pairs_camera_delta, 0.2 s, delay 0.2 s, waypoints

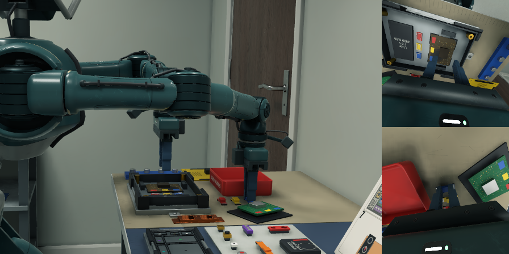R 142 164 1376, -3 99 14, 19 14 -97, 15. L -64 92 1418, -3 99 16, -20 -16 97, 38. Base. Camera 371, 3 -99 -14

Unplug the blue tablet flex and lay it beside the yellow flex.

R: rotation rx=-0.1 ry=-0.5 rz=-0.4 grip=+12 | L: position x=-1 y=+6 z=+0 rotation rx=-0.2 ry=-0.2 rz=-0.1 | base forward=+0 left=+0 turn_left=+0.0
